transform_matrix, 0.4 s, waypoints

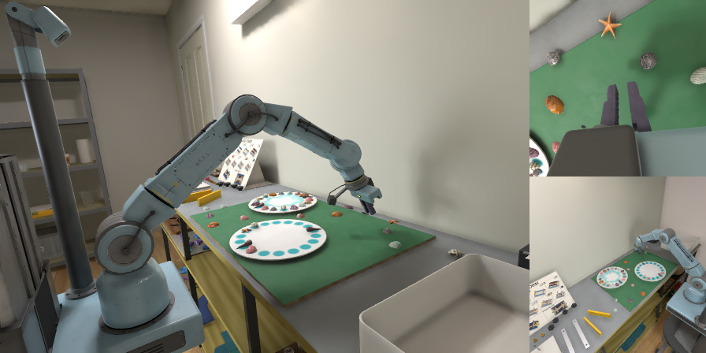R 746 -85 913, 38 -10 -92, -23 -97 0, 13. Camera 58 -699 1221, 46 86 -20, 87 -49 -9
matrix: 0.894 -0.232 0.384 0.746 -0.212 -0.973 -0.096 -0.085 0.396 0.004 -0.918 0.913; gripper: 0.013

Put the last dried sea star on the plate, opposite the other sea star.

matrix: 0.868 -0.051 0.494 0.829 -0.042 -0.999 -0.031 -0.103 0.495 0.006 -0.869 0.894
